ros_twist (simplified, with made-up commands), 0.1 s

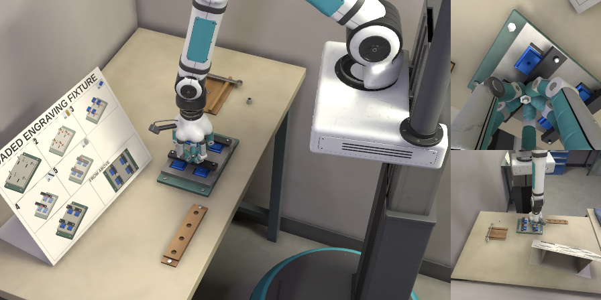R 470 27 62, 0 0 -100, -47 -88 0, 13, tips 0 -14 146, 12 -5 145, 9 10 145, -5 16 147, -13 -4 145. Base. Camera 156 1304 1364, 13 -70 -70, -98 -18 1

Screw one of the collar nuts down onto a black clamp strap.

twist: {linear: {x: -0.001, y: -0.002, z: 0.007}, angular: {x: -0.05, y: -0.03, z: -1.11}}
gripper: {position: 0.000}
thumb: {thumb_x: 0.000, thumb_y: 0.000, thumb_z: 0.000}
index: {index_x: 0.000, index_y: 0.000, index_z: 0.000}
middle: {middle_x: 0.000, middle_y: 0.000, middle_z: 0.000}
ring: {ring_x: -0.010, ring_y: -0.008, ring_z: -0.004}
little: {little_x: 0.000, little_y: 0.000, little_z: 0.000}
cmd_vel: {linear: {x: 0.000, y: 0.000}, angular: {z: 0.00}}
